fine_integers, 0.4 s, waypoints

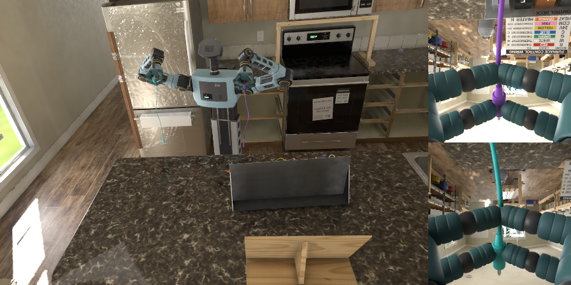R 461 -233 485, 79 21 -58, -26 97 0, 0, tips 19 -4 108, 19 6 108, -19 9 107, -19 -10 107. L 461 306 482, 81 13 -57, -17 99 -1, 0, tips 19 4 107, 19 -6 108, -19 -9 108, -19 9 107. Base. Camera 1954 681 1146, -78 -30 -54, -31 95 -8
46052,-23304,48486,-2863,21726,1483,0,1858,-423,10759,1857,598,10829,-1857,939,10677,-1857,-1042,10700,46146,30593,48219,-1909,21732,869,0,1857,392,10739,1857,-558,10776,-1857,-948,10760,-1857,889,10699,0,0,0

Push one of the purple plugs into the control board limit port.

46049,-23309,48491,-2862,21728,1483,29,1858,774,9679,1857,-1343,8875,-1857,-814,9052,-1857,733,9128,46143,30590,48227,-1908,21733,870,0,1858,-889,9625,1857,1343,8956,-1857,855,9046,-1857,-778,9124,3,1107,-150
